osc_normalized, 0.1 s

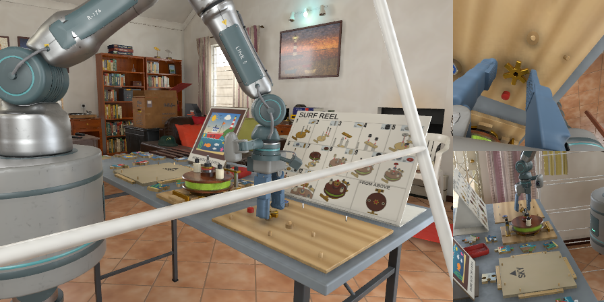R 470 -318 833, -1 1 -100, -97 -26 1, 56. Base. Camera -56 -884 1111, 58 80 -16, 81 -59 1

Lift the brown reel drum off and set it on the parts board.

[-0.003, 0.019, 0.115, 0.000, 0.000, 0.000, -0.24, 0.000, 0.000, 0.000]
